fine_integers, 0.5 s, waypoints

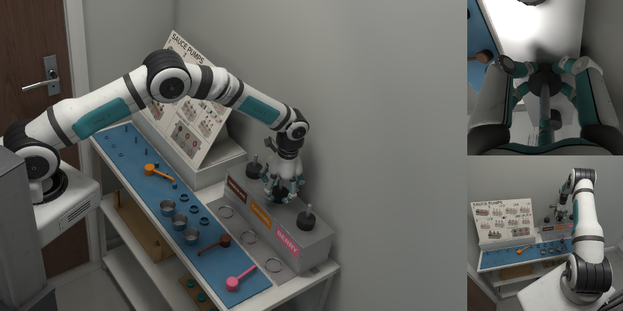R 605 -392 155, 0 0 -100, 16 -99 0, 47, tips 0 -31 146, 29 -10 146, 18 26 146, -20 25 146, -30 -10 146. Base. Camera -564 -906 1330, 66 39 -64, 57 -82 9
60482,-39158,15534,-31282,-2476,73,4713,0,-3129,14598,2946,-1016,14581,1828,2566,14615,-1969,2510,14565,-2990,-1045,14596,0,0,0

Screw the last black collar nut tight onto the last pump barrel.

60482,-39158,15534,-31253,3077,21,5305,0,-3508,14629,3300,-1176,14616,2030,2888,14650,-2100,2724,14599,-3295,-1127,14643,-4,15,-1
